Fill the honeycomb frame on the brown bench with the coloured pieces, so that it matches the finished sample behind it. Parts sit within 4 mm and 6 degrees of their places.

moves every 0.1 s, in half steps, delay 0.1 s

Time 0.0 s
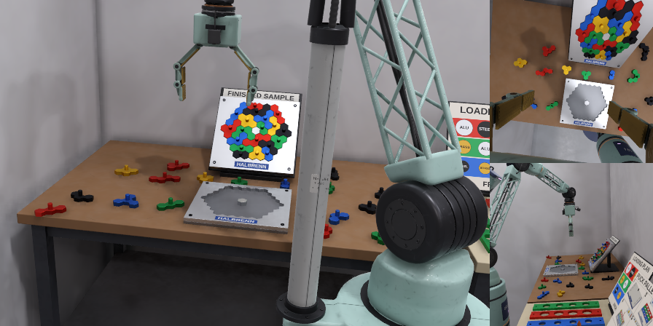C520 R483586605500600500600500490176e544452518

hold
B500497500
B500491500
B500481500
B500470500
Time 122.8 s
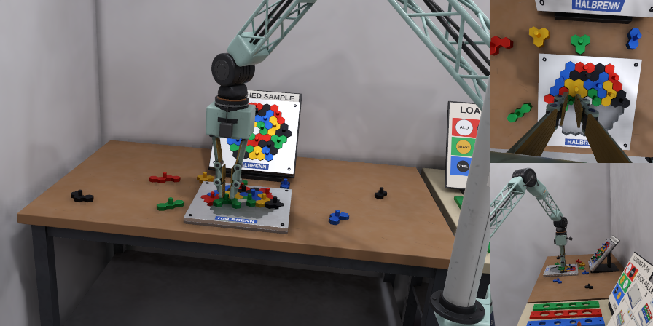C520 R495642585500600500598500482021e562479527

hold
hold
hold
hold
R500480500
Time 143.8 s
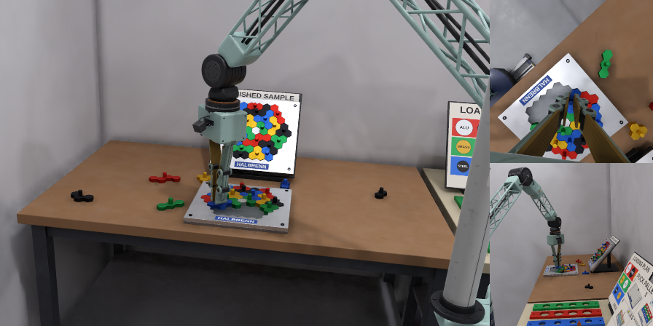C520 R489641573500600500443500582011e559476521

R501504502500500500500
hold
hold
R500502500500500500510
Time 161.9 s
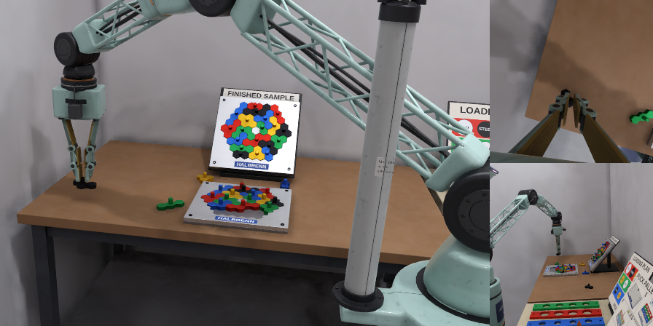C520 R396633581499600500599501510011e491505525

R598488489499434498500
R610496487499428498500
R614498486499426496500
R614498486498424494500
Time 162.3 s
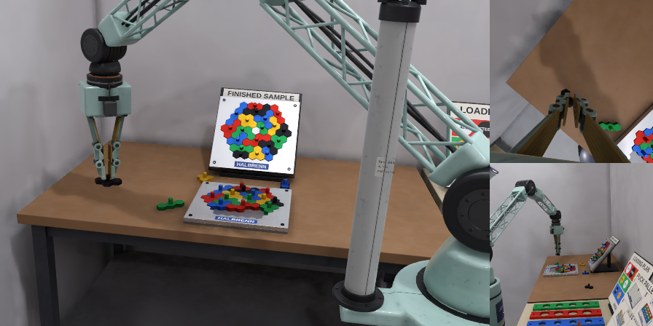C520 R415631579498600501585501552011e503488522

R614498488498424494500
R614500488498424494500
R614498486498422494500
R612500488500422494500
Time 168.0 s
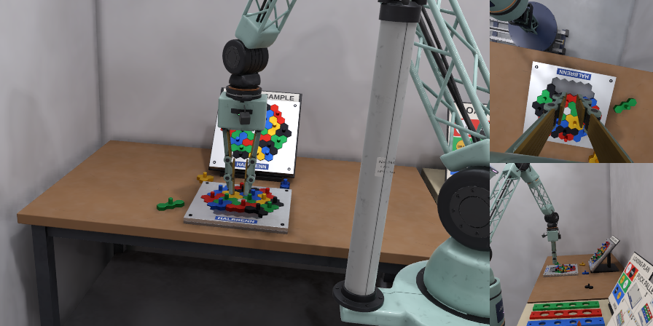C520 R500631568501600500400501503026e550451518

R367502506499460503500
R369500506499462504500
R380502508499466504500
R401504507501472504500
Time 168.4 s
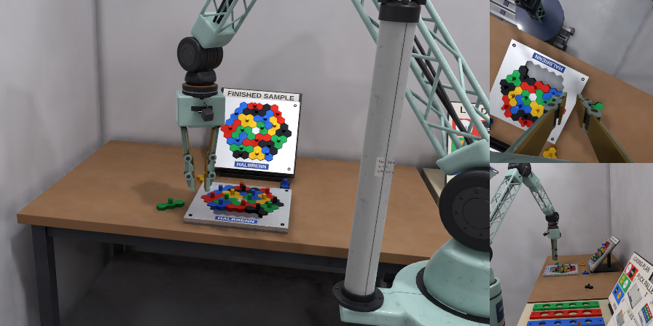C520 R473631569502600500403502476026e535459518

R421508504502476506500
R450510503502484506500
R473510501500492506500
R490508501
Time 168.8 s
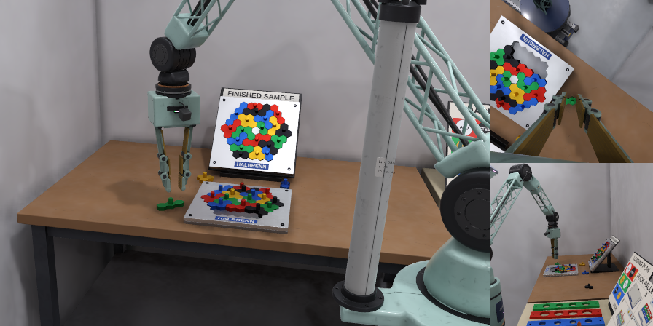C520 R459633570502600500408502462026e525466519

hold
R500502500501500502500
hold
hold
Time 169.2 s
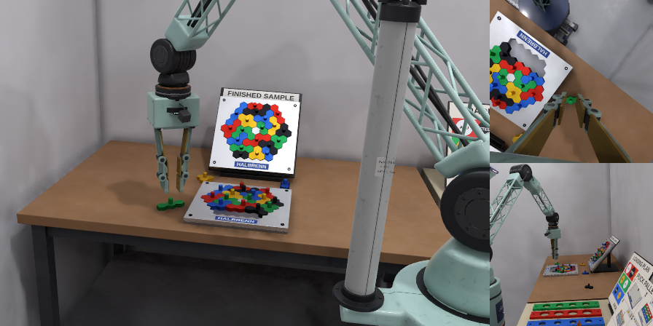C520 R458634570500600500408500461026e525466519

R498512507
R496524512
R495532515
R494528513
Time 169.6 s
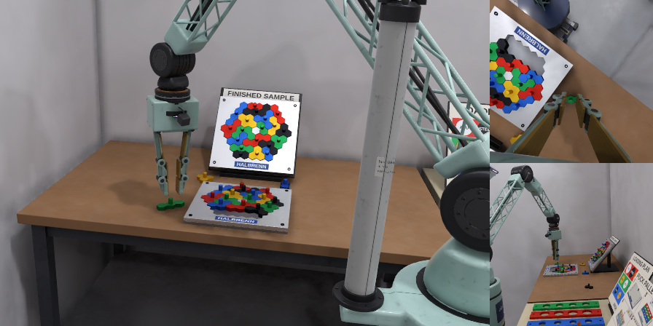C520 R458637572500600500408500461026e524468521

R496526508
R498528505
R498522501
R498516501
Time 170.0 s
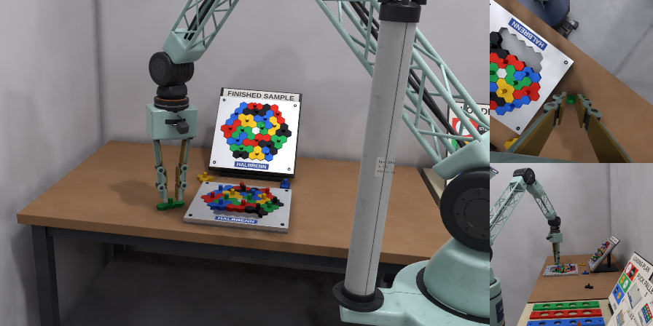C520 R457643573500600500408500461026e521472524

hold
hold
R502500499
R502500499500500500474
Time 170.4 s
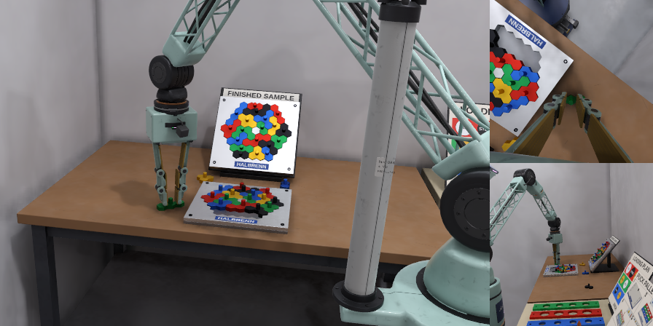C520 R457644573500600500408500461026e520473524

hold
hold
hold
hold
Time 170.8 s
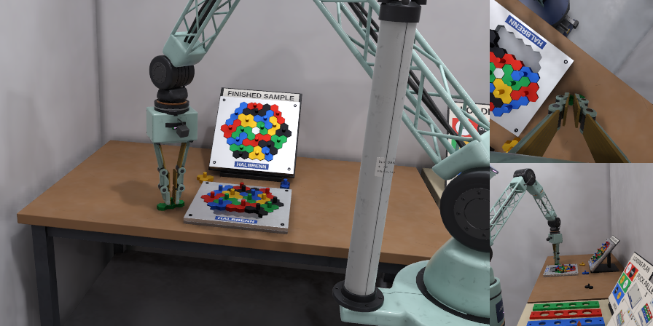C520 R457644573500600500408500461011e520473524

hold
R500482500
R500462500
R508448497500504500500
R518448496500510500500
R537456491500520500500
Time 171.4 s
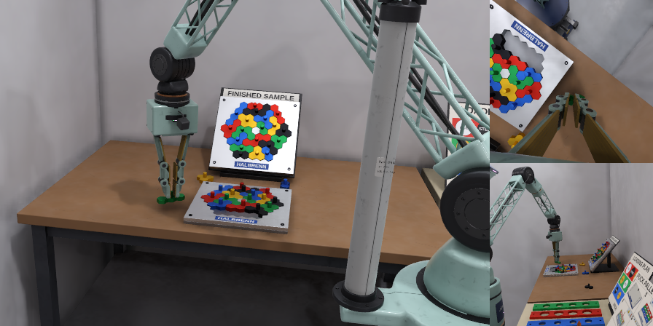C520 R457638573500600500407500462011e523469522

R555464487500530500500
R577480484497540499500
R593492480497550499500
R600498478497554499500
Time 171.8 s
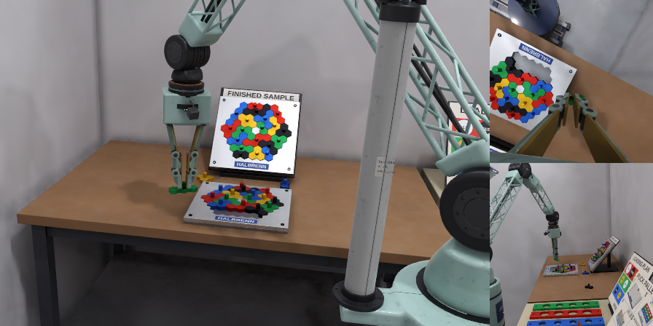C520 R468631570499600501402499482011e532461518

R600500476499552496500
R584506481498544494500
R565514486498534494500
R542518492498522494500
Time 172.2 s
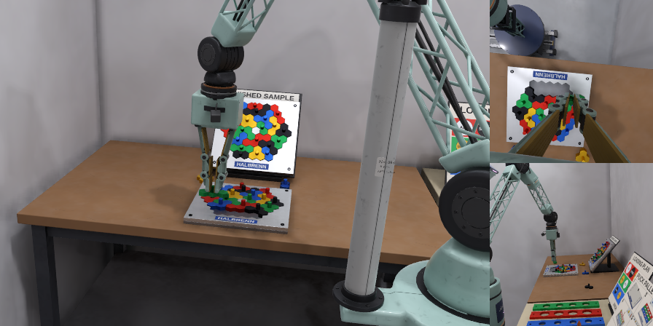C520 R488631566498600501402498518011e543453516

R524514496499512496500
hold
R502502499
R500500500500500500500
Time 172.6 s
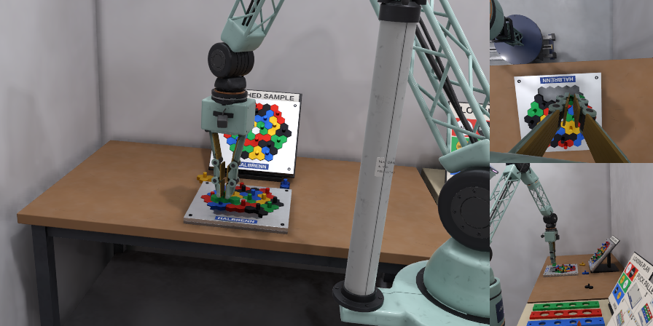C520 R494634565500600500404500529011e544453517

hold
hold
hold
R500504500
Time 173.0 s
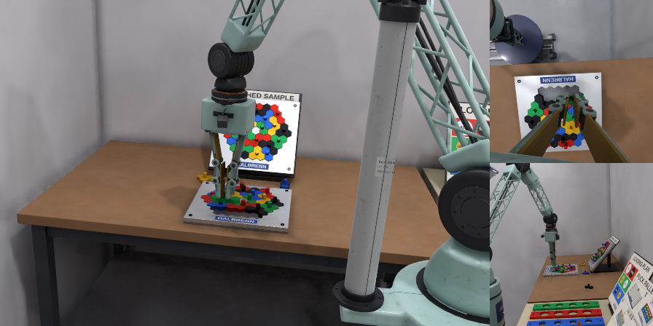C520 R494634565500600500404500529011e544453517

R500508500
R500512500
R500512500
R500512500
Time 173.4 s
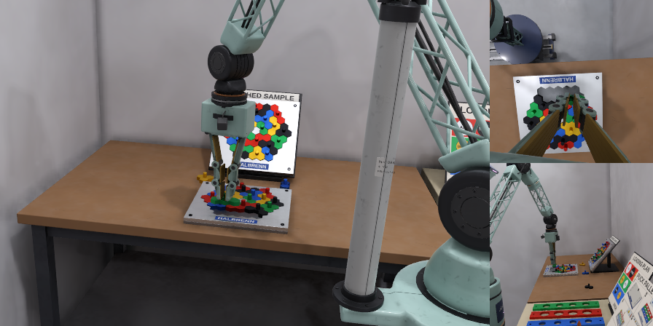C520 R494635565500600500404500529011e543454518

R500512500
R500510500
R500510500
R500512500
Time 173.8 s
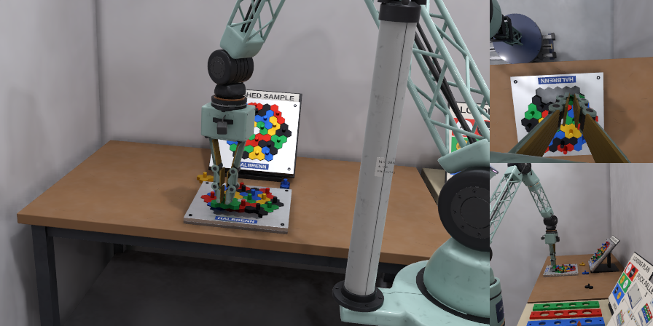C520 R494638565500600500404500529011e542455519

R500512500
R499512498
R500510500
R501512502
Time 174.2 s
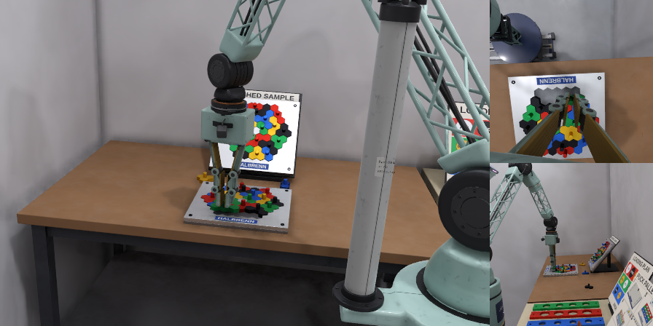C520 R494640565500600500404500529011e541457520

R501510504500498500500
R499506503
R500504500
R500502500
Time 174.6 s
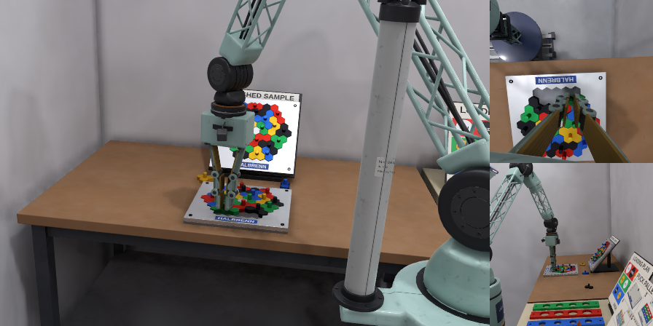C520 R494642565500600500404500528011e540458522

hold
hold
R500502500500500500510
R500502500500500500508
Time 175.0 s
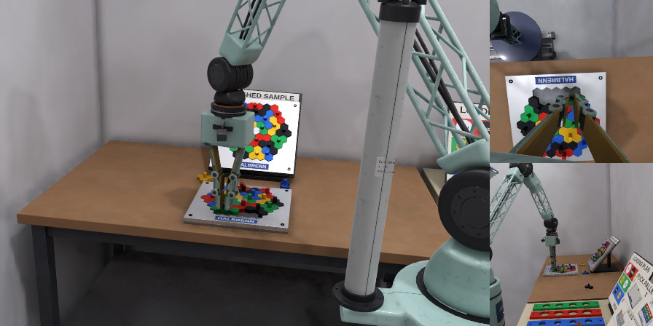C520 R494642565500600500404500528011e540458522

hold
hold
hold
hold
R500478500
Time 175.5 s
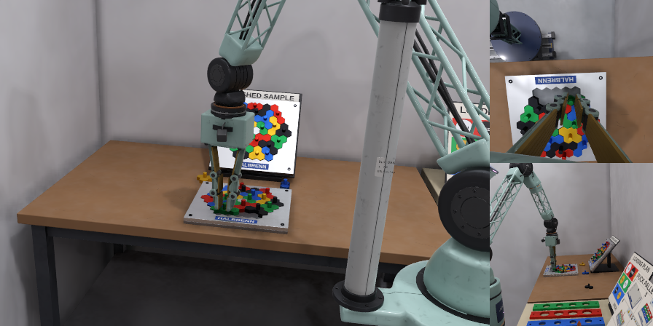C520 R494642565500600500404500528019e540458522

R503458501
R506448506
R512460515500500500507
R524474532
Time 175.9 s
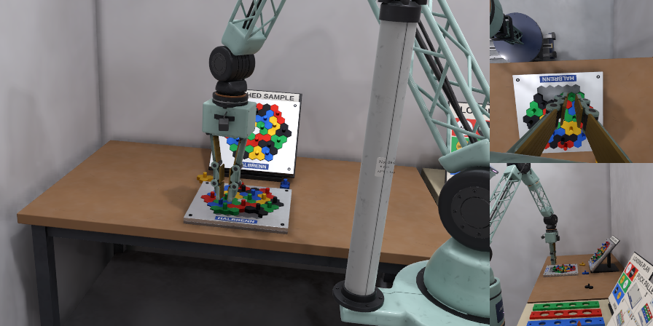C520 R494635566499600500404499528019e544454519

R541484549499498498500
R556494569499496498500
R567498582500496500500
R577502594500496500500
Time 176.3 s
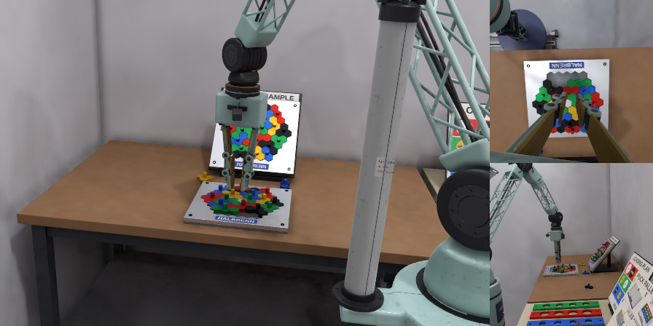C520 R503631577500600500403500526026e550453522

R583502598502496499500
R584500600501496497500
R583500598503496497500
R578502596503496497500
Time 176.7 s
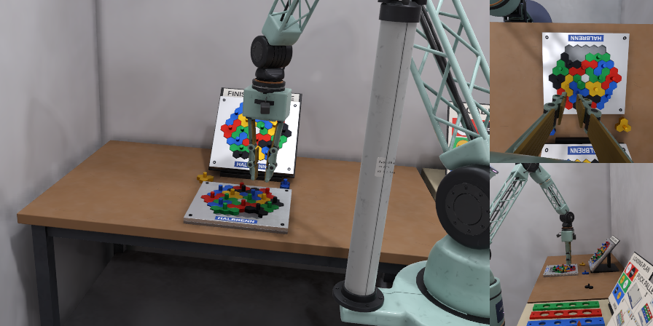C520 R520631597499600498403499523026e560455534

R573502587
R560504574503498497500
R546506558
R530510536506498498500
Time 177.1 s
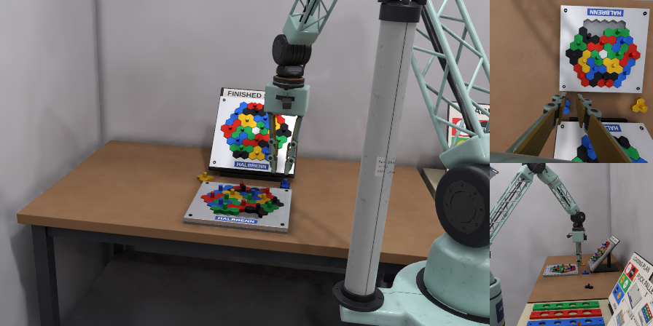C520 R534632614499600498402499521026e568459544

R515512520
R506508506
hold
hold
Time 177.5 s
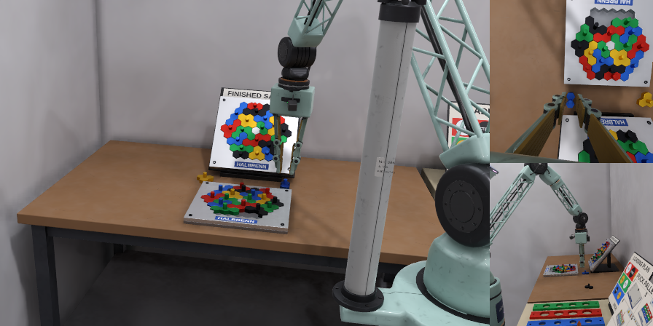C520 R537634618499600500402499520026e570461547

hold
R500514506
R502526512
R502532516
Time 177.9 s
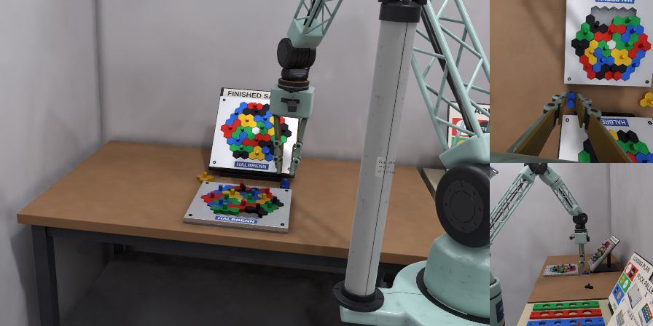C520 R537635618500600500402500520026e570461547

R503526514
R501526508500500500500
R501528504
R501522502
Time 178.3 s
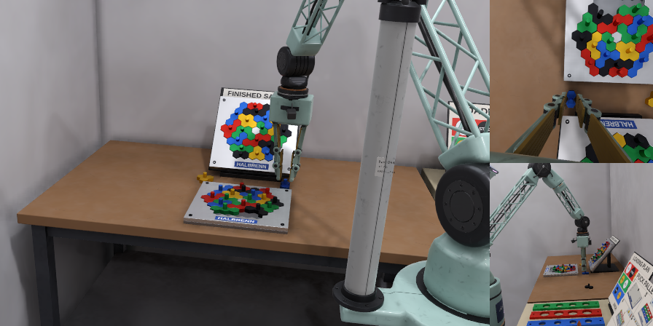C520 R538641621500600500402500520026e568465552

R500516500
R500510500
hold
hold
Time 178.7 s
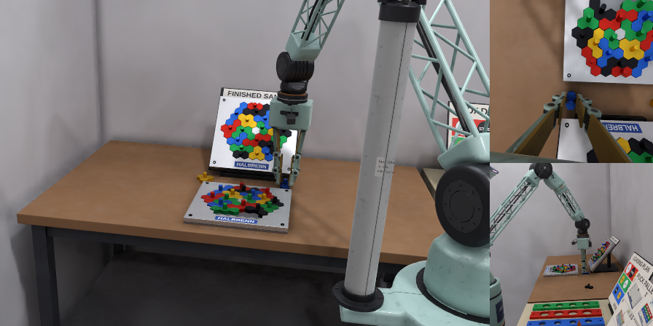C520 R538644621500600500402500520026e567467554

R500498500500500500474
hold
R500500500
hold
hold
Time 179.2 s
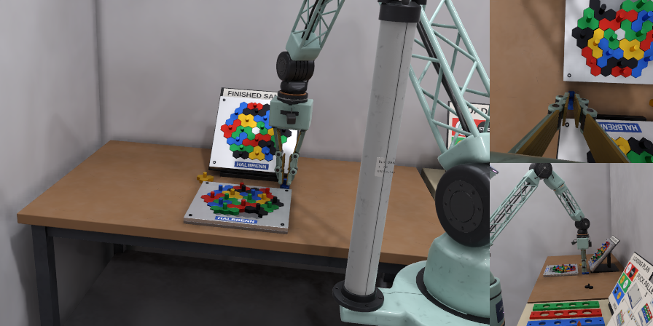C520 R538644621500600500402500520011e568467554

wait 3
R493482487
R488464477
R486448473502498499500
R490448478500494500500
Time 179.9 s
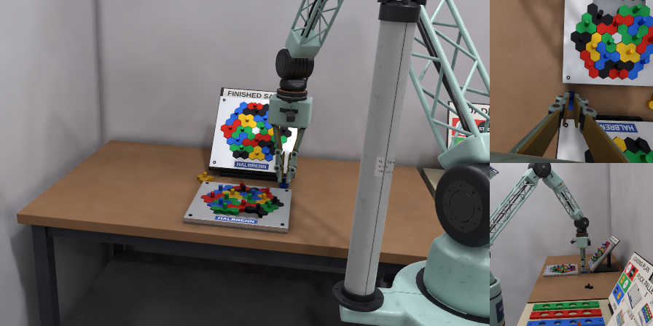C520 R537641618500600500402500520011e568464551

R487456464497490499500
R482464447496486499500
R472480425497482499500
R467490412498476501500
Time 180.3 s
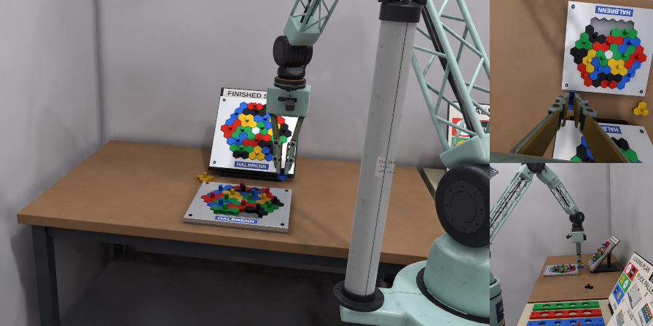C520 R534632611500600501401500514011e568457542

R462500399498472501500
R462500391498472501500
R461498389496472501500
R461498389496470501500
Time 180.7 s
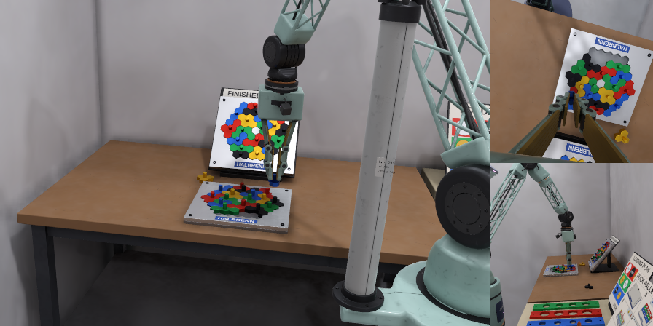C520 R526631591500600502400500496011e564451530

R462500397496472499500
R464502404496474499500
R470508421494480502500
R478514438494484502500
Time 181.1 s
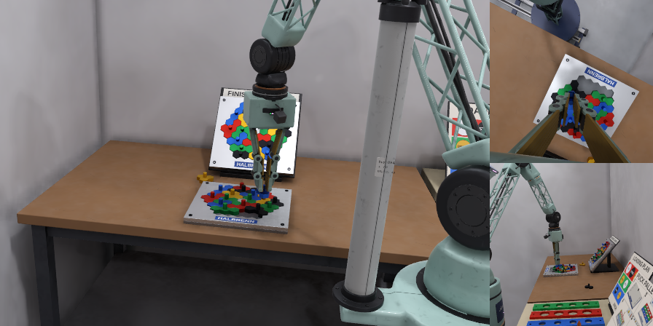C520 R519630570501600502403501476011e559447518

R486516460494490502500
R492514477496494501500
hold
R499502498
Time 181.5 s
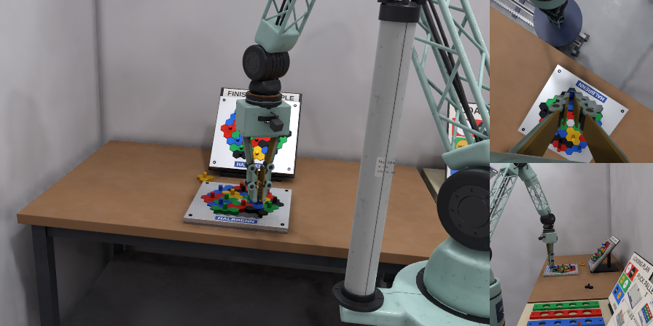C520 R515633560500600501405500468011e556447515

hold
hold
hold
R500504500
R500508500
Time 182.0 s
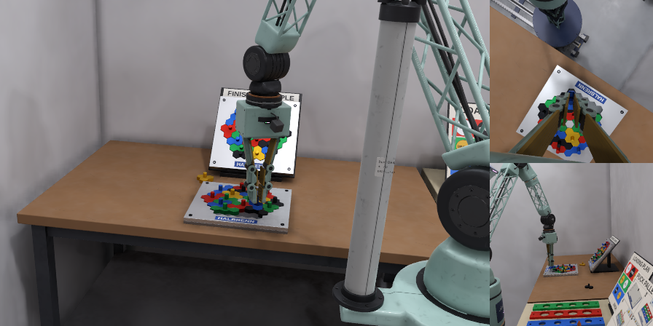C520 R515634560500600500405500468011e556447516

R500512500
R500512500
R500512500
R500510500
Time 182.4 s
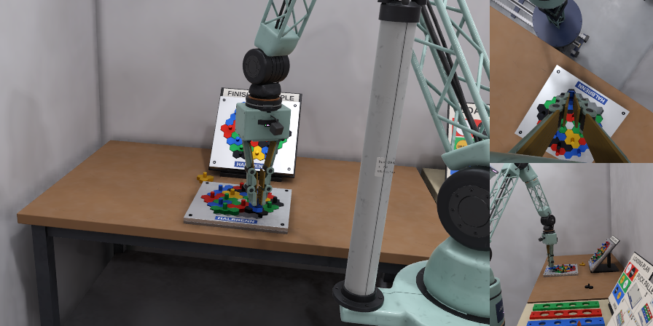C520 R515636560500600500405500468011e554448517

R500510500
R500512500
R500512500
R502512499
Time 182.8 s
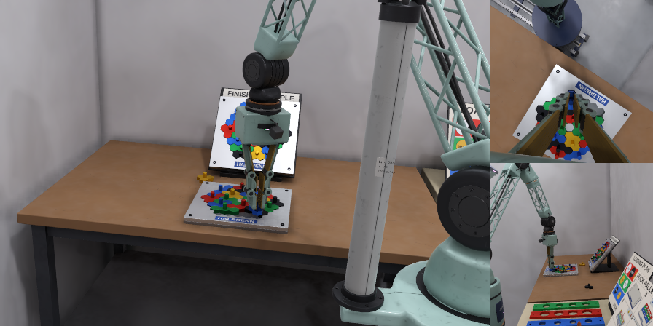C520 R515638560500600500405500468011e553450518

R502512499
R500512500
R500510500
R502508499
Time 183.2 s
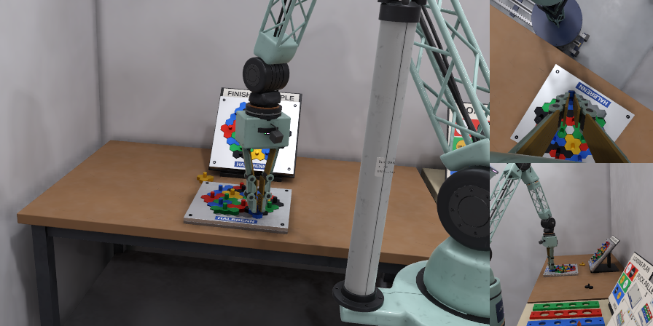C520 R515641560500600500405500468011e552451520

R502508499
hold
R501502502
R501502502
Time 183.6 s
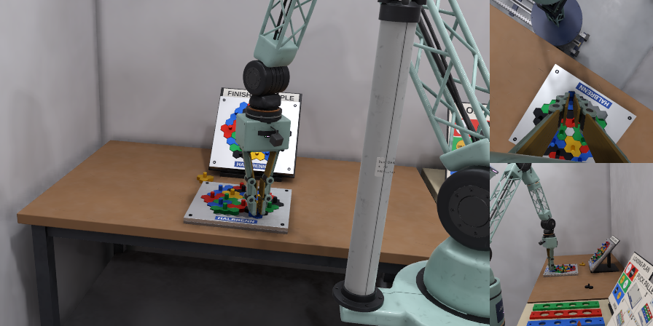C520 R515642560500600500405500468011e551452521

hold
hold
R500500500
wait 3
R500500500500500500510
R500500500500500500508
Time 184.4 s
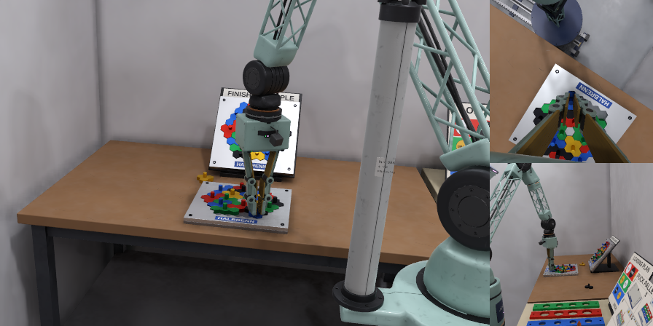C520 R515642560500600500405500468011e551452521

hold
hold
hold
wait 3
R500480500
